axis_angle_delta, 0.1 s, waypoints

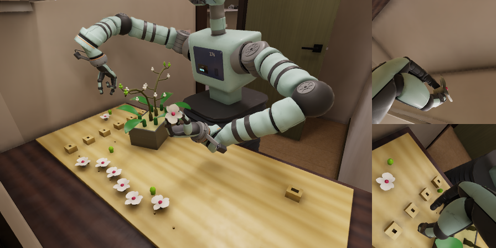R 539 -150 182, 35 18 -92, -90 -21 -38, 17, tips 13 19 105, 12 61 105, 6 36 62. L 508 302 243, 34 17 92, -86 45 23, 2, tips 13 -29 104, 13 -51 105, 6 -38 53. Base. Camera 759 692 474, -52 -70 -49, -80 61 -3

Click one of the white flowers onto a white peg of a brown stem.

right position: 0.0 0.0 0.1; rotation: -0.24 -0.66 0.72 0.5; gripper: 1.8; thumb: 0.0 0.0 0.0; index: 0.0 0.0 0.0; middle: 0.0 0.0 0.0
left position: -0.1 -2.8 1.9; rotation: 0.88 -0.47 -0.03 13.5; gripper: 0.0; thumb: 0.1 -0.7 -0.2; index: 0.2 0.7 -0.3; middle: 0.0 0.0 0.0
base: 0.0 0.1 0.0
